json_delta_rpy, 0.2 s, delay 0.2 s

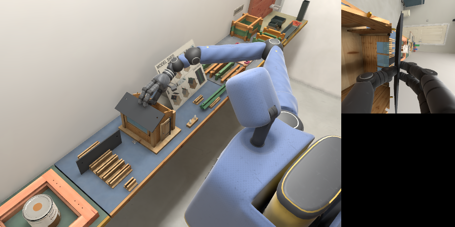R 628 6 205, -17 92 -36, -5 36 93, 0, tips 0 -12 176, 15 10 178, -15 10 178. Base. Camera -148 535 1066, 53 -47 -70, -65 -76 2

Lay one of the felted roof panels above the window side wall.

{"arm": {"position": {"x": 0.5, "y": -1.6, "z": -3.7}}}
